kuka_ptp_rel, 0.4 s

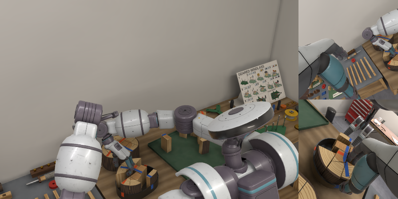R joints 113 -11 -97 53 119 -111 -135, 650 228 109, -2 0 -100, -92 -38 2, 72, tips 21 12 153, 30 104 155, 6 104 154. L joints 107 94 -31 122 100 -100 31, 433 476 515, 0 0 -100, -100 0 0, 119, tips 21 14 152, 30 -130 154, 6 -130 154. Torso joints 460. Base. Camera -607 812 1368, 73 -44 -52, -52 -85 -1

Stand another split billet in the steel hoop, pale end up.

R: PTP_REL {A1 0.16, A2 0.05, A3 0.18, A4 0.11, A5 0.08, A6 -0.16, A7 0.14}
R: GRIP(77.4)
